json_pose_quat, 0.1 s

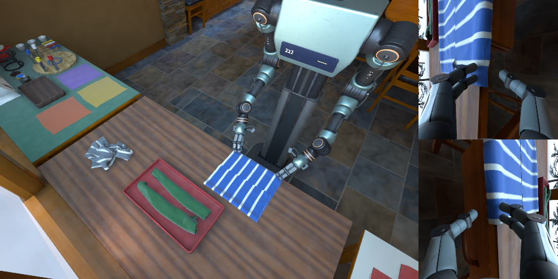R 345 -116 777, 66 37 -65, 70 -1 71, 38, tips 0 -28 146, 12 27 147, -12 28 147. L 346 140 778, 66 -38 -65, -70 1 -71, 38, tips 0 28 146, 12 -27 147, -12 -27 147. Base. Camera 979 168 1724, -49 -38 -78, -61 79 0
{"right": {"position": [0.345, -0.116, 0.777], "rotation": [0.142, 0.591, 0.690, 0.393], "gripper": 0.038, "thumb": [0.000, -0.028, 0.146], "index": [0.012, 0.027, 0.147], "middle": [-0.012, 0.028, 0.147]}, "left": {"position": [0.346, 0.140, 0.778], "rotation": [0.142, -0.585, 0.695, -0.392], "gripper": 0.038, "thumb": [0.000, 0.028, 0.146], "index": [0.012, -0.027, 0.147], "middle": [-0.012, -0.027, 0.147]}, "base": [0.000, 0.000, 0.000]}

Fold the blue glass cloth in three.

{"right": {"position": [0.345, -0.116, 0.776], "index": [0.012, 0.026, 0.147], "middle": [-0.012, 0.027, 0.147]}, "left": {"position": [0.346, 0.140, 0.777], "rotation": [0.142, -0.586, 0.696, -0.391]}}
